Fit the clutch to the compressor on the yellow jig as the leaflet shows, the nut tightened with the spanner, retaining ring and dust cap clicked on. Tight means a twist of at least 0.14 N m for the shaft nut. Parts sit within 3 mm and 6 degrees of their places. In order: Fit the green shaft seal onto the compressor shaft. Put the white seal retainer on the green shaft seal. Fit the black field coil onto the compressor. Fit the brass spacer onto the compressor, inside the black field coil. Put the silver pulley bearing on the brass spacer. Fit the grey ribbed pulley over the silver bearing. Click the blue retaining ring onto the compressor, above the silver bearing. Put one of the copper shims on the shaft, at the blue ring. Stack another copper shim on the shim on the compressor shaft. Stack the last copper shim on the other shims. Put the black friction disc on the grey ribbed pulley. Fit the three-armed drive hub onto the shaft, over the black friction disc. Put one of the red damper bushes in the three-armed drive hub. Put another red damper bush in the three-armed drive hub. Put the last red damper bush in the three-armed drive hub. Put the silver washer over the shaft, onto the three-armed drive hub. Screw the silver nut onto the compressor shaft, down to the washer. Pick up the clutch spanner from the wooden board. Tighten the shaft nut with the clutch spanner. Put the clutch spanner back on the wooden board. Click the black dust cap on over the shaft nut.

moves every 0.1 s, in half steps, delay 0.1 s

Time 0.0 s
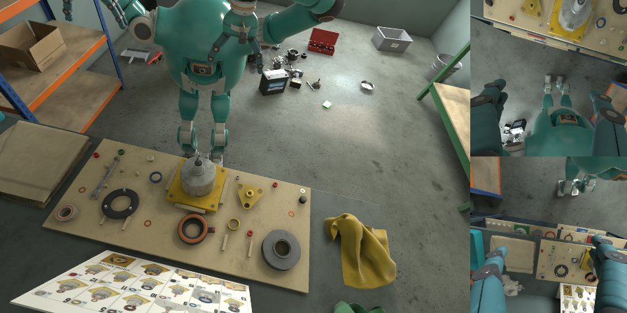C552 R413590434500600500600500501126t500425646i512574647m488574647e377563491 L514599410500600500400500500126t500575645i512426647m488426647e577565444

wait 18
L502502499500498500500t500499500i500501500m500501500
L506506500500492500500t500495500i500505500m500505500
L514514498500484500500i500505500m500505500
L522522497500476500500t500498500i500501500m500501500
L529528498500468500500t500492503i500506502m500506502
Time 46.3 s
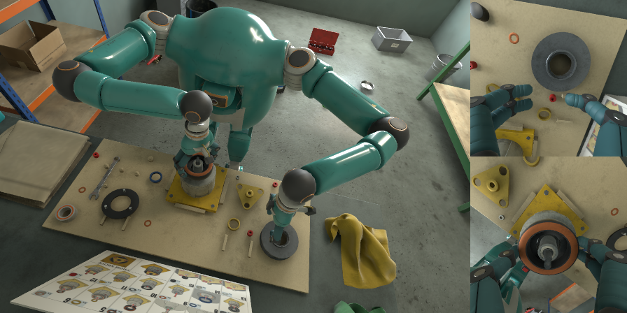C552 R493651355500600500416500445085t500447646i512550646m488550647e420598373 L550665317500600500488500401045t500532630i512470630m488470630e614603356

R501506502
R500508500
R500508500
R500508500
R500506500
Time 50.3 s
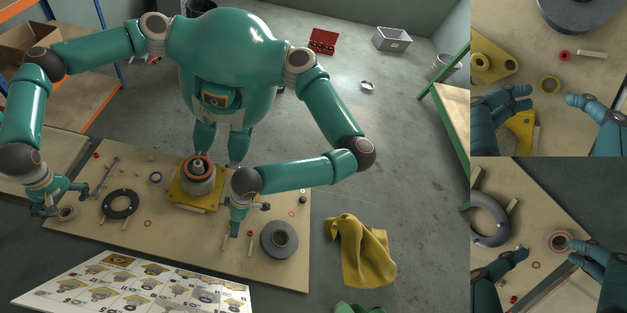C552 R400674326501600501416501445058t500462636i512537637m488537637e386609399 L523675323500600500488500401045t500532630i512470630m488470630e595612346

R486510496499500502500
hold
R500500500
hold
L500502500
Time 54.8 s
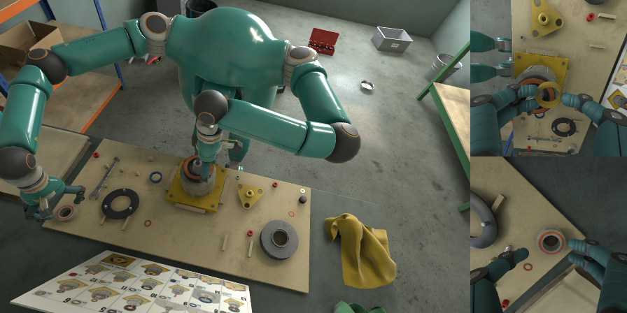C552 R398675325500600500416500445058t500462636i512537637m488537637e387610399 L498640350500600499488499401032t500526629i512477630m488477630e571595341

L462494539
L475522527
L487538512
L497542505
L500534500
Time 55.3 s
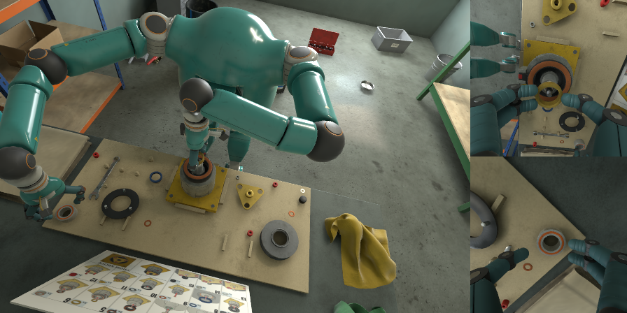C552 R398675325500600500416500445058t500462636i512537637m488537637e387610399 L492646356500600500488500401032t500526629i512477630m488477630e565598341

L500518500
L500506500
hold
hold
hold
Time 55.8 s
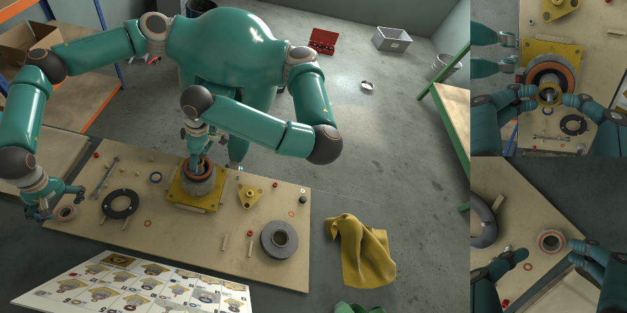C552 R398675325500600500416500445058t500462636i512537637m488537637e387610399 L492648356500600500488500401032t500526629i512477630m488477630e565599341

L501500498
L501504498
L502508499
L502510499
L500510500
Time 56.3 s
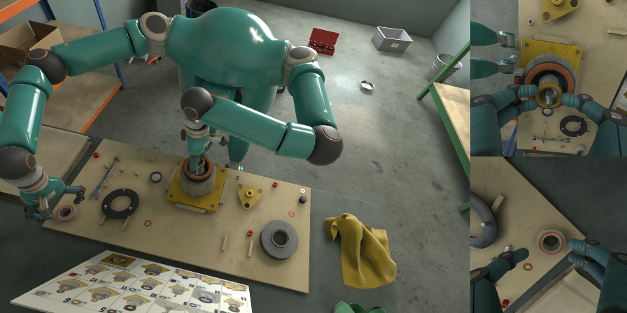C552 R398675325500600500416500445058t500462636i512537637m488537637e387610399 L492649356500600500488500401032t500526629i512477630m488477630e565600340

L500510500
L500510500
L500510500
L500510500
L500510500
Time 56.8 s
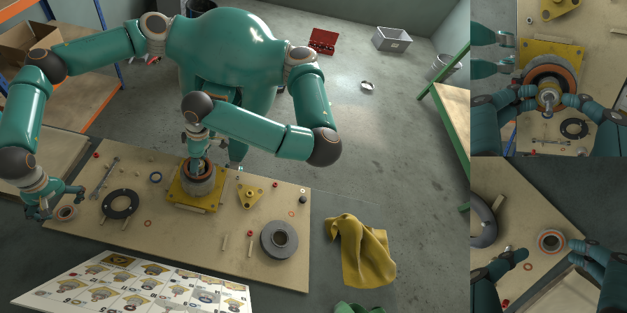C552 R398675325500600500416500445058t500462636i512537637m488537637e387610399 L492652356500600500488500401032t500526629i512477630m488477630e565602340

L500512500
L500512500
L500510500
L500510500
L500510500
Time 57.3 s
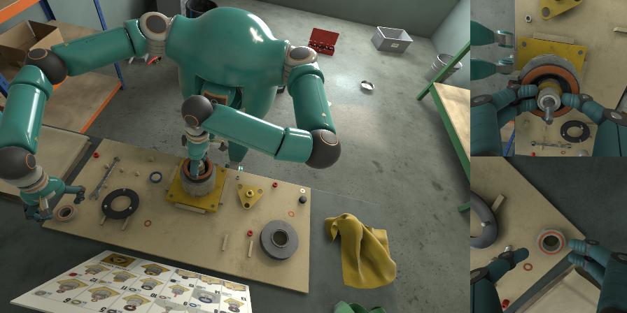C552 R398675325500600500416500445058t500462636i512537637m488537637e387610399 L492655356500600500488500401032t500526629i512477630m488477630e565603340

L500508500
hold
hold
L500500500
hold
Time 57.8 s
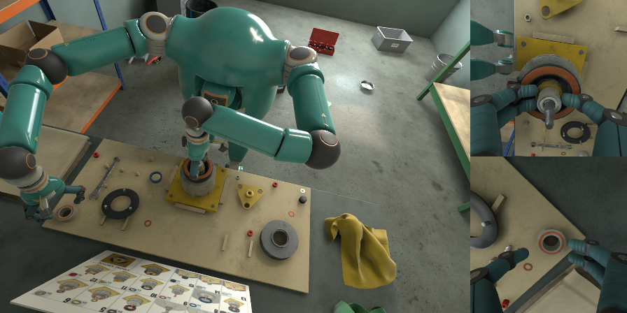C552 R398675325500600500416500445058t500462636i512537637m488537637e387610399 L492656356500600500488500401032t500526629i512478630m488478630e566604340

hold
hold
R499512496 L500502500t500494498i500504499m500505498
R496524493 L500504500t500498499i500502499m500502499
R496530493 Lt500501500i500499500m500499500
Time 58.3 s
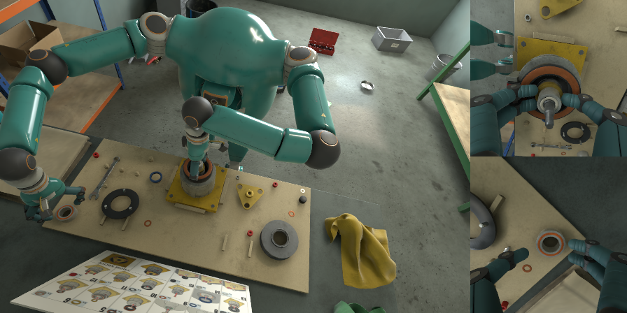C552 R398677324500600500416500445058t500462636i512537637m488537637e387611398 L492656356500600500488500401032t500527629i512478630m488477630e566604340

R496528495 L500502500t500502500i500498500m500498500
R499526498 L500492500
R499520498t500502498i500496495m500496495 L500480500
R500510500t500512493i500488493m500488493 L500462500i500498500m500498500
R500504500t500512494i500489495m500488495 L499452498t500502500i500495500m500495500
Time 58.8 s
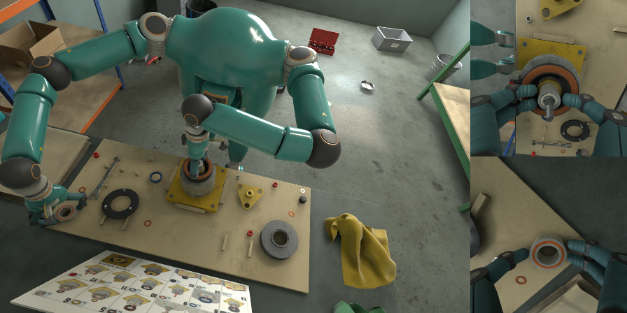C552 R398683324500600500416500445049t500466634i512531633m488532633e388614397 L492651356500600500488500401036t500528629i512476630m488476630e565601340

Rt500506498i500496499m500495499 L503454497t500507503i500487507m500487507
Rt500499503i500502501m500501501 L510462493t500511511i500481516m500481516
Rt500503502i500499500m500498500 L521474485t500521515i500477514m500477514
Rt500507500i500497499m500496499 L527484477t500525511i500479508m500479508
Rt500507498 L539496469t500529506i500477503m500477503
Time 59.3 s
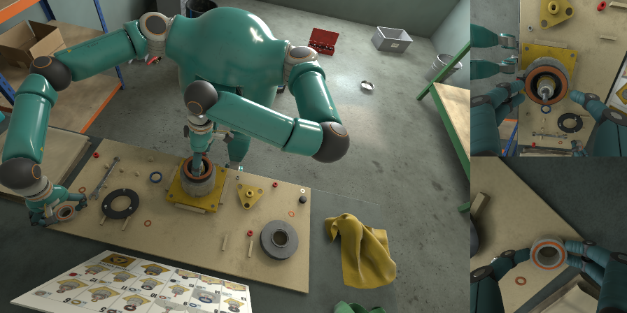C552 R398683324500600500416500445046t500467635i512530632m488531633e388614397 L496642353500600500488500401085t500550644i512449646m488449646e569597341

Rt500507496i500495497m500494496 L547504463t500521501i500484501m500484501
L552508459t500514500i500487500m500487500
Rt500507494i500494497m500493496 L552508459
Rt500508493m500492497 L553510461t500502500
Ri500494498m500493498 L554512458
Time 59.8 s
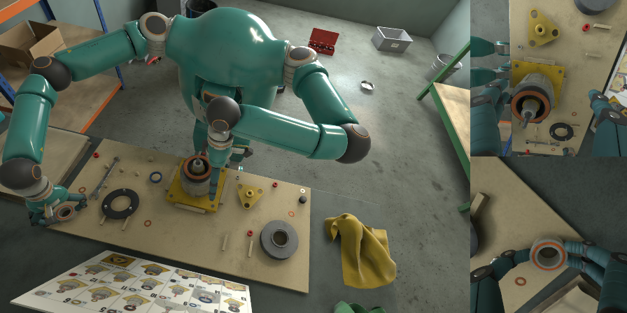C552 R397684324500600500416500445045t500468631i512529631m488530631e388614397 L509644342500600500488500401126t500573646i512428647m488428647e584598343

L554514458
L552516459
L552518459
L552518459
L553520461
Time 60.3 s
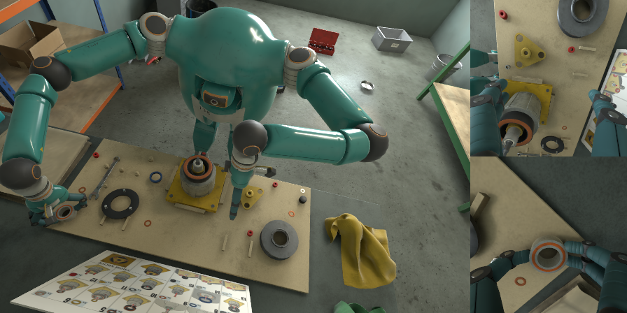C552 R397683324500600500416500445045t500468630i512529631m488530631e388614397 L524648331500600500488500401126t500573646i512428647m488428647e597600346

L553522461
L551524462
L550524460
L551526462
Rt500507498 L549528462
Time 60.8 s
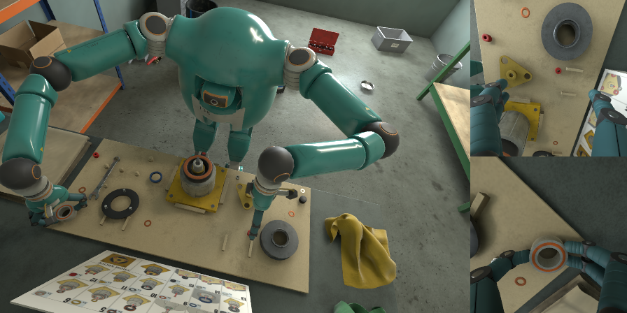C552 R397683324500600500416500445045t500468630i512529631m488530631e388614397 L537655320500600500488500401126t500573646i512428647m488428647e606603351

L551528462
L549528462
L549530462
L547532463
L545530468
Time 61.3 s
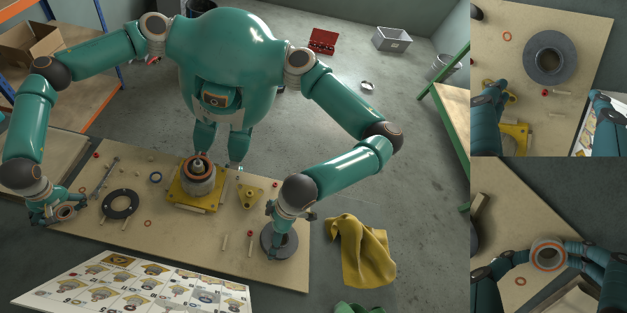C552 R398683324500600500416500445045t500468630i512529631m488530631e388614397 L551663310500600500488500401126t500573646i512428647m488428647e611605354

L541528469
L532524476
L525518480
L517514487e502498501
L510510493
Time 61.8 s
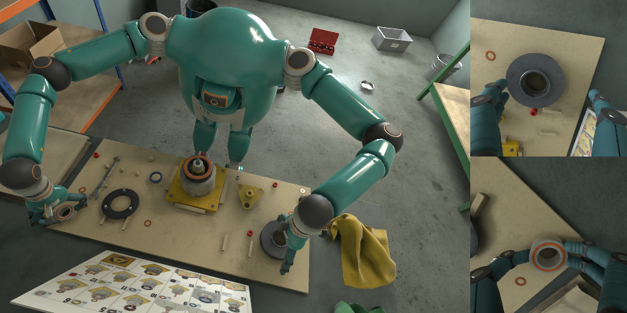C552 R398684324500600500416500445045t500468630i512529631m488530631e388614397 L559669303500600500488500401126t500573646i512428647m488428647e613607355

L503504497
hold
hold
R500488500
R501478502
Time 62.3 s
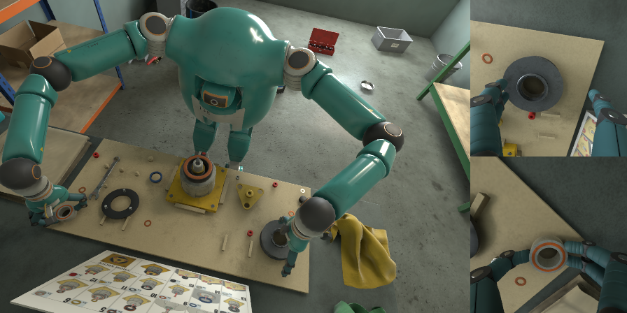C552 R398683324500600500416500445045t500468630i512529631m488530631e388614397 L559669303500600500488500401126t500573646i512428647m488428647e613607355

R509464503
R521456508
R546448515
R570448525
R587446530
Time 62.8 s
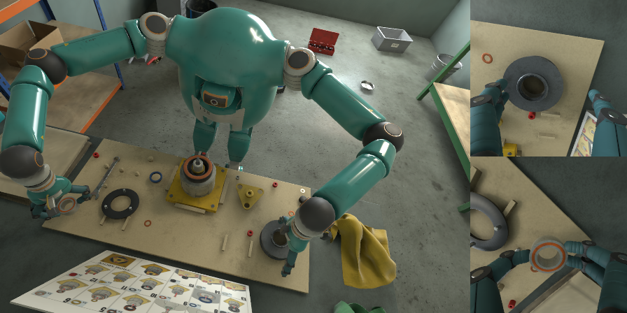C552 R407671327499600500416499445045t500468630i512529631m488530631e386608399 L559669303500600500488500401126t500573646i512428647m488428647e613607355

R593442530
R591444531
R593446532
R595450532501502498500
R597452531t500507499i500494497m500492497
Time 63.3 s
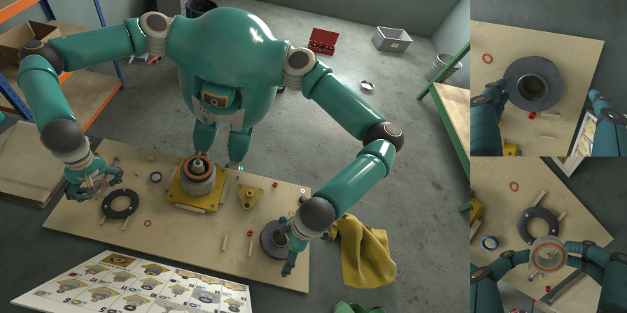C552 R432656335500600499416499446045t500468630i512529631m488530631e388603396 L559669303500600500488500401126t500573646i512428647m488428647e613607355

R598456533
R598460533e534478467
R600462532
R602464534
R602468534
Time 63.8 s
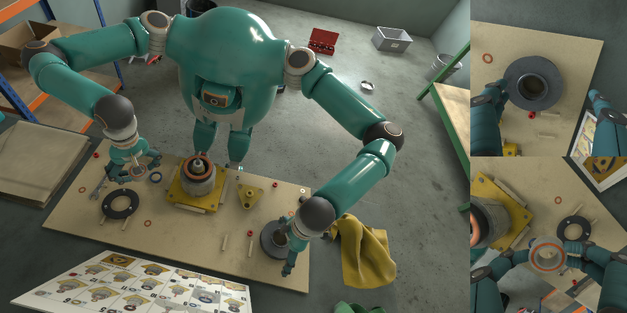C552 R459646343500600499416499446045t500467631i512528630m488529630e398598387 L559669303500600500488500401126t500573646i512428647m488428647e613607355

R602468534
R602468534
R600470534
R591480531
R579494526
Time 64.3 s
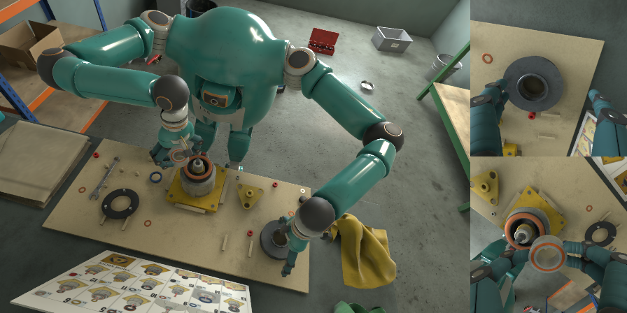C552 R485638352500600499416499446045t500467631i512528630m488529630e415594376 L559669303500600500488500401126t500573646i512428647m488428647e613607355

R553516517
R528534508
R509540503 L500500500
R502534501
R500520500
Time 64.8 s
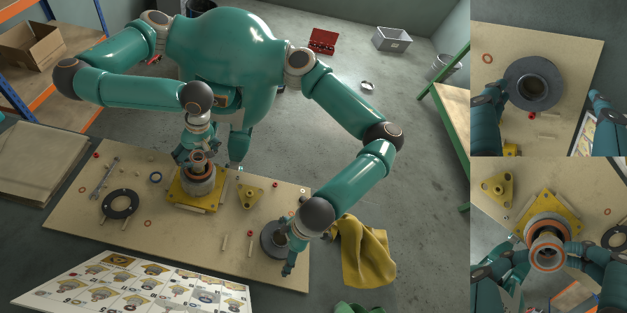C552 R493646355500600499416500446045t500467631i512528629m488529630e421597373 L559669303500600500488500401126t500573646i512428647m488428647e613607355

hold
hold
hold
hold
R498500501
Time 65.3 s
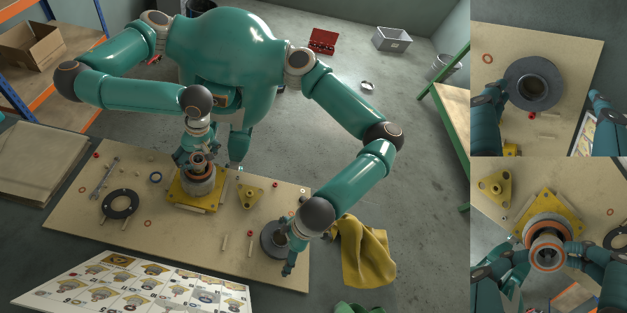C552 R493647355500600499416500446045t500467631i512528629m488529630e421598373 L559669303500600500488500401126t500573646i512428647m488428647e613607355

R498502501
R500506500
R500510500
R500512500
R500510500
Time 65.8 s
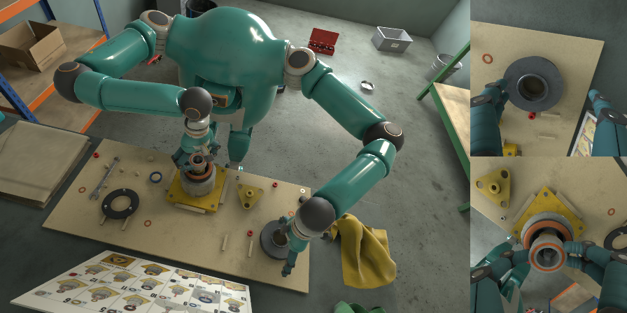C552 R493649355500600500416500446045t500467631i512528629m488529630e420599373 L559669303500600500488500401126t500573646i512428647m488428647e613607355

R500510500t500509497i500496499m500494498
R500510500
R500512500
R500512500
R500512500
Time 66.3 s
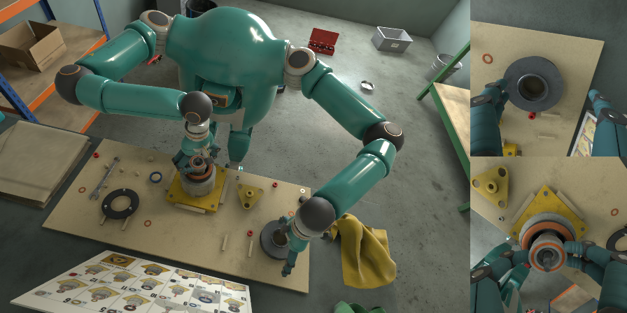C552 R493652355500600499416500446045t500467631i512528630m488529630e420601373 L559669303500600500488500401126t500573646i512428647m488428647e613607355

R500510500e500498500
R500510500
R500506500
hold
hold
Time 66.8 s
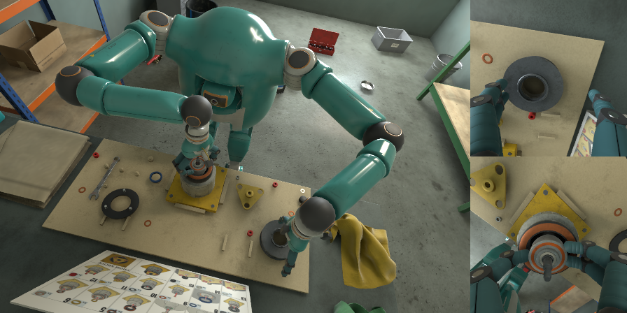C552 R493654355500600499416500446045t500467631i512528630m488529630e420601373 L559669303500600500488500401126t500573646i512428647m488428647e613607355

R500500500t500507498m500495499 L498498520
Rt500502500i500499500m500498500 L496498537
Rt500499501i500501500m500501500 L496500537
R500496500t500498503i500502500m500502500 L498502528
R500478500t500498503i500503500m500503501 L498500515
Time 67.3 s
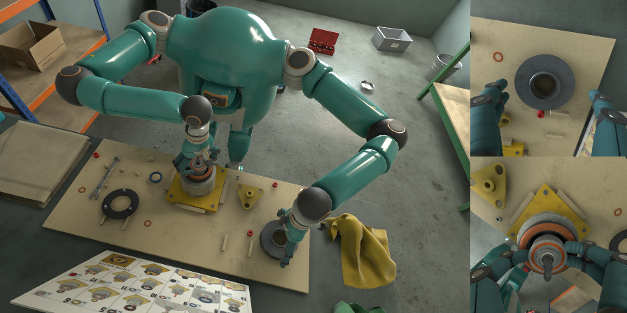C552 R493654355500600499416500446048t500465633i512529630m488530630e420601373 L559669310500600499488499401126t500573646i512428647m488428647e616606358

R498456501t500501501i500499500m500499500
R496444499t500502498
R488444502502500501500t500503495i500501500m500500499
R466464504t500502496m500501500
R442488509
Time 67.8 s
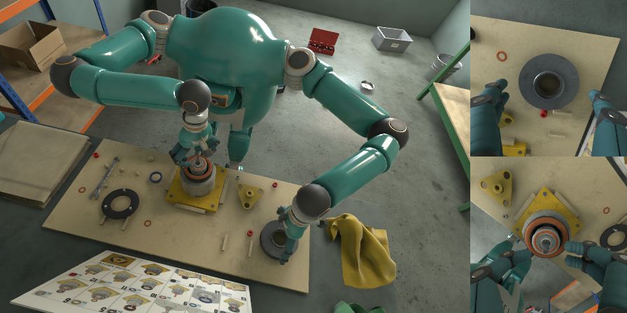C552 R490642355500600500416500446046t500467630i512530630m488531630e418595374 L559669310500600500488500401126t500573646i512428647m488428647e617606358

R420510512
R406522514
R400532516i500500501
R400534516
R402538515
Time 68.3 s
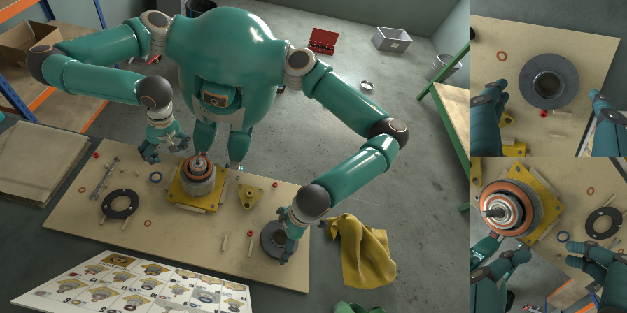C552 R465648359500600500416500446047t500467629i512531631m488531630e396599388 L558669310500600500488500401126t500573646i512428647m488428647e617606358

R404540515
R407544516500498500500e436506578
R406548514
R416548513
R430544511 L500502500
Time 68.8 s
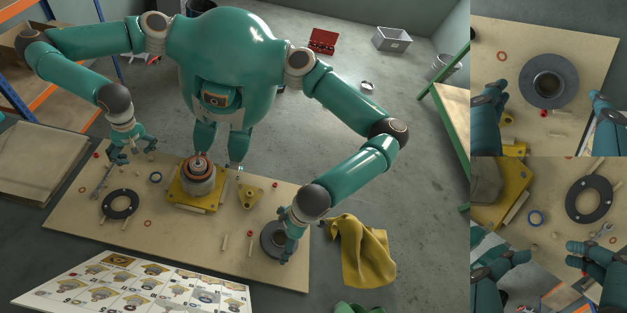C552 R440660363500600500416500445047t500467629i512531631m488531630e380602408 L558669311500600500488500401126t500573646i512428647m488428647e617606358

R450532507
R470520503
R486510502
hold
hold
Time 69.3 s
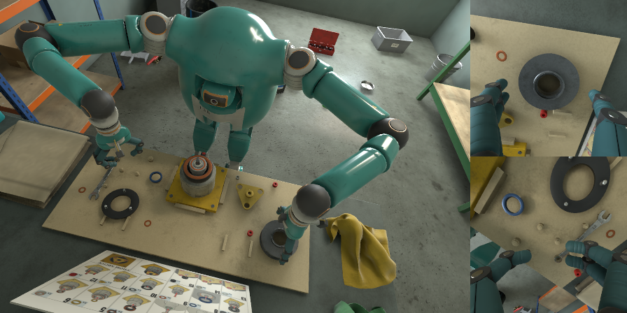C552 R432665364500600500416500445047t500467629i512531631m488531630e377602415 L558669310500600500488500401126t500573646i512428647m488428647e617606358

hold
L500514500
L502528499
L502534499
L502530499
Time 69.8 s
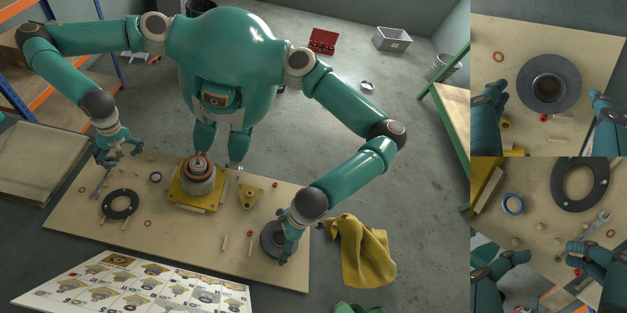C552 R432665364500600500416500445047t500467629i512531631m488531630e377602415 L559674310500600500488500401126t500573646i512428647m488428647e616608358

L500526500
L500522500
L500512500
hold
hold
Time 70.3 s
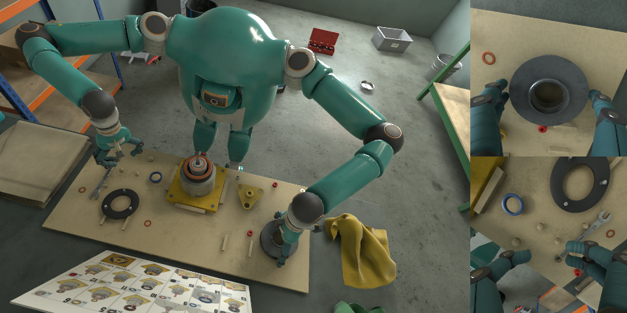C552 R433665364500600500416500445047t500467629i512531631m488531630e377602415 L559679310500600500488500401126t500573646i512428647m488428647e616610358

Lt500492500i500508500m500508500
Lt500488500i500511500m500511500
Lt500489499i500511499m500510499
Lt500496500i500505500m500505500
Lt500495503i500503502m500504502
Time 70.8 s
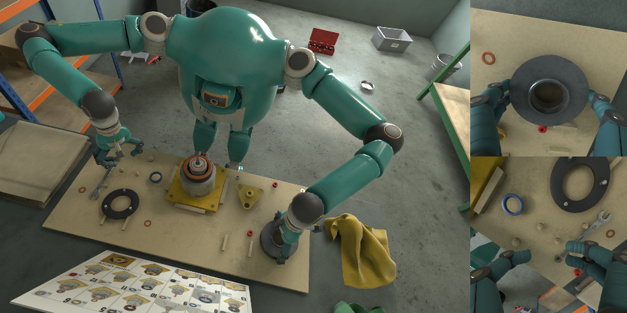C552 R433665364500600500416500445047t500467629i512531631m488531630e377602415 L559679310500600500488500401112t500566645i512437646m488437646e616610358

Lt500485504i500510503m500511503
Lt500477504i500517503m500516503
Lm500516502
Lt500476502i500519502m500519502
L500502500i500519501
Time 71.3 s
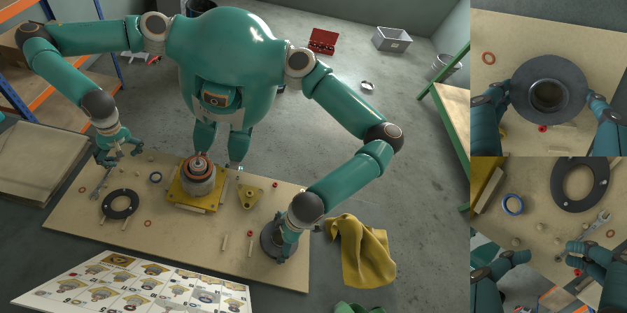C552 R432665364500600500416500445047t500467629i512531631m488531630e377602415 L559678310500600499488499401109t500564647i512438648m488438647e616610358

hold
hold
hold
hold
L500492500
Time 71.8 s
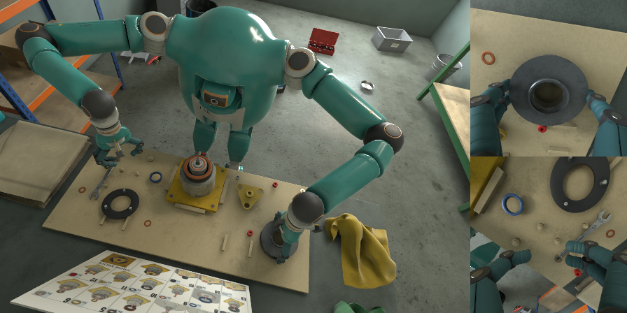C552 R432665364500600500416500445047t500467629i512531631m488531630e377602415 L559678310500600499488499401109t500564646i512438647m488438647e616610358

L500480500
L496460501
L487440506
L468428518500500500500
L450432534
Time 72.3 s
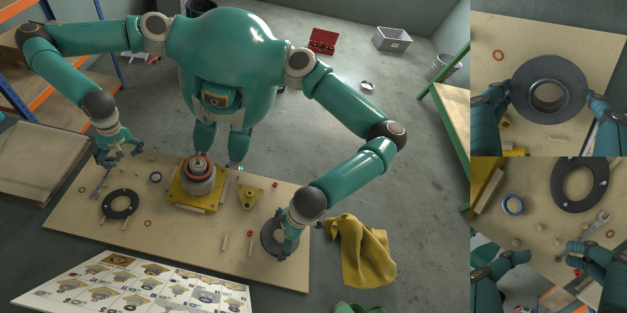C552 R433665364500600500416500445047t500467629i512531631m488531630e377602415 L556669312500600500488500401109t500564646i512438647m488438648e616606357

L435434541
L430436546
L427434547
L427434549
L425438550
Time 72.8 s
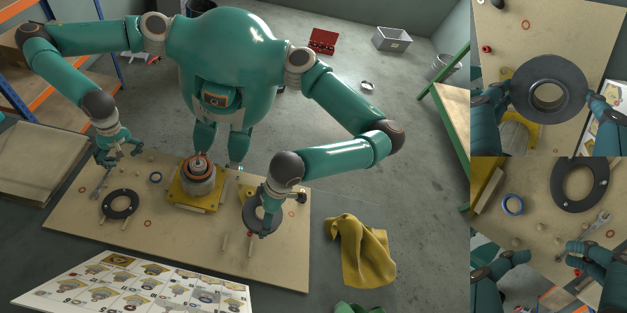C552 R433665364500600500416500445047t500467629i512531631m488531630e377602415 L538653324500600500488500401109t500564646i512438647m488438648e607602352

L423440550e448476472
L423440550e437474471
L423440550e436474474
L424442552e432472477
L424444552e432456483
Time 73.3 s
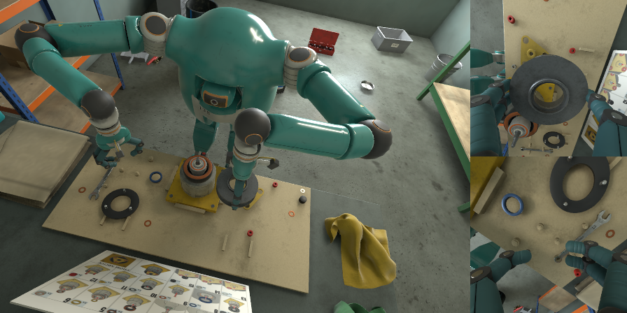C552 R432665364500600500416500445047t500467629i512531631m488531630e377602415 L517639338500600500488500401109t500564646i512438647m488438648e591596345

L422448553e428446489
L420456554e420456491
L420474554e418476491
L427492547e429488494
L446510535e449498497
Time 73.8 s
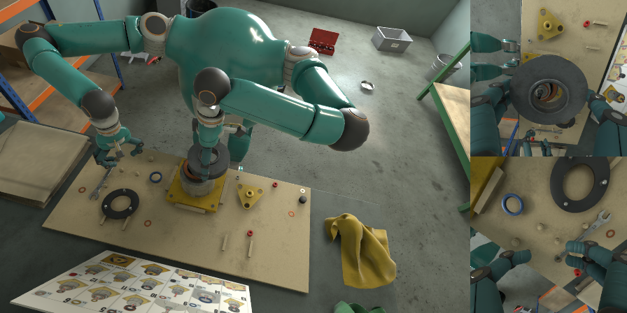C552 R432665364500600500416500445047t500467629i512531631m488531630e377602415 L497632352501600500488500401109t500564646i512438647m488438648e570587342

L467526523
L487538512
L495542506
L500538500
L500528500
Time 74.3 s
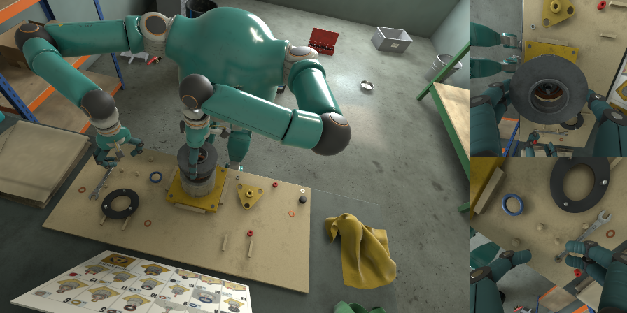C552 R433665364500600500416500445047t500467629i512531631m488531630e377602415 L492642356500600500488500401109t500564646i512438647m488438648e565592341

L500512500
L501498502
hold
hold
hold
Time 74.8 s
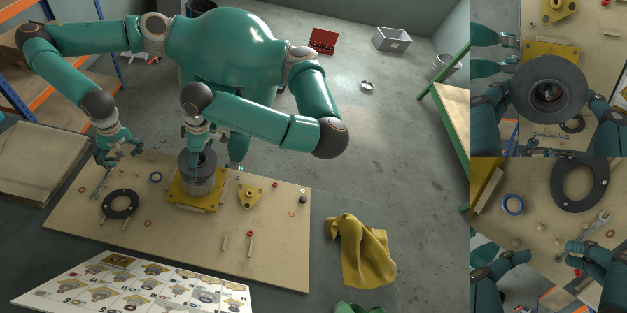C552 R432665364500600500416500445047t500467629i512531631m488531630e377602415 L492645356500600500488500401109t500564646i512438647m488438648e566594341

hold
L501494502
L501498502
L501502502
L501504502
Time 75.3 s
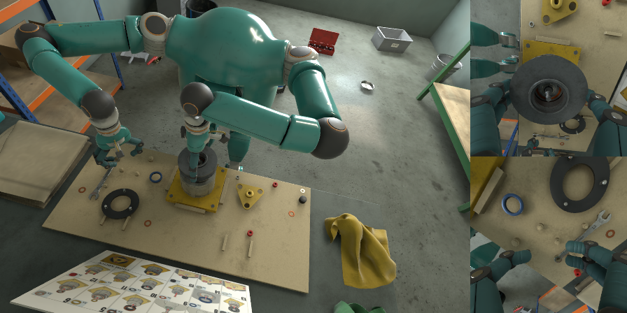C552 R432665364500600500416500445047t500467629i512531631m488531630e377602415 L492646356500600500488500401109t500564646i512438647m488438648e566594341

L501504502
L500504500
L500504500
L501504502
L501504502
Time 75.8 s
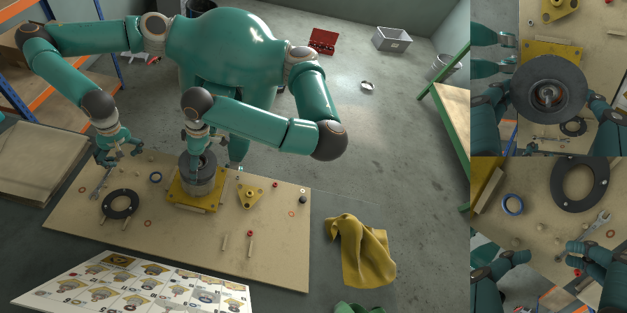C552 R432665364500600500416500445047t500467629i512531631m488531630e377602415 L492649356500600500488500401109t500564646i512438647m488438648e566596341

L500504500
L500504500
hold
Li500520502
hold
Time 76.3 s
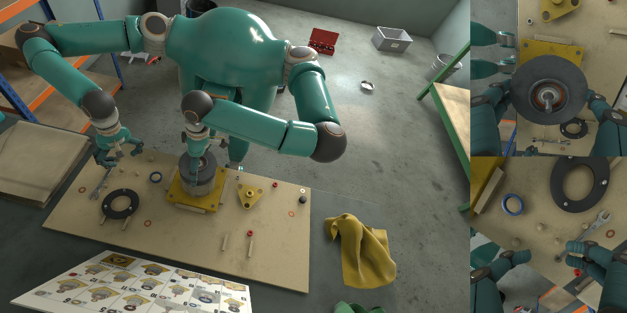C552 R432665364500600500416500445047t500467629i512531631m488531630e377602415 L492651356500600500488500401109t500564646i512438647m488438648e566597341

hold
R520504496 L501502502t500488502i500510502m500509502
R543508491 L501500502t500501500i500499500m500500501
R567516486 Lt500502500i500498500m500499500
R583522483e542526431 L500498500t500502500i500497500m500497500
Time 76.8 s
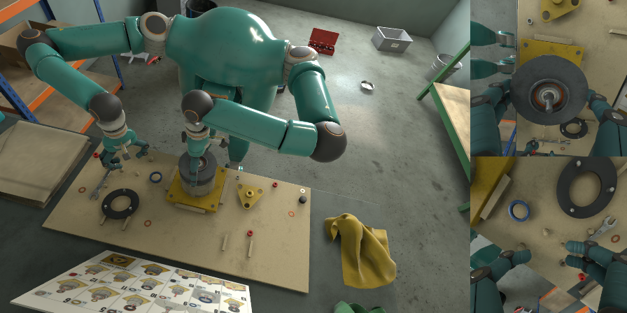C552 R441667362500600500416500445047t500467629i512531631m488531630e381606407 L492651356500600500488500401113t500567646i512437647m488437648e566597341

R581528484e546526432 L500492500t500502500i500496500m500496500
R567528486 L500482500t500504500i500495500m500494500
R548524492 L504472499i500496500
R527514494 L508466498t500496500i500504500m500502499
R513508496 L514472498t500486500i500511500m500509499
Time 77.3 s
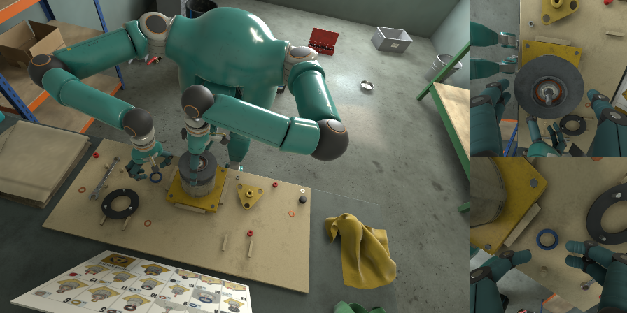C552 R457673359500600500416500445047t500467629i512531631m488531630e390612394 L493645356500600500488500401121t500570646i512432647m488431648e566594341

L522480496t500488499i500511499m500509499
L533492490t500492499i500510499m500510499
L540502488t500496500i500511500m500511500
L550506487t500496500i500512500m500512500
L556508485t500495500i500512496m500512499
